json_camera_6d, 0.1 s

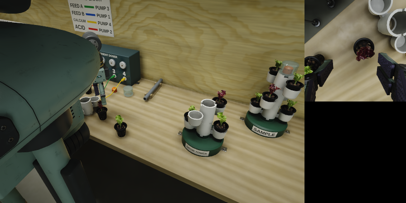R -229 -21 854, 1 83 56, -40 -51 76, 80. Base. Camera 606, -1 -82 -57
{"arm": {"position": [-0.229, -0.021, 0.854], "rotation": [-0.914, 0.236, -0.329, -0.405, -0.513, 0.757], "gripper": 0.080}, "base": [0.000, 0.000, 0.000]}

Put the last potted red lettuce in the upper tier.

{"arm": {"position": [-0.254, -0.018, 0.863], "rotation": [-0.916, 0.232, -0.329, -0.402, -0.515, 0.757], "gripper": 0.080}, "base": [0.000, 0.000, 0.000]}
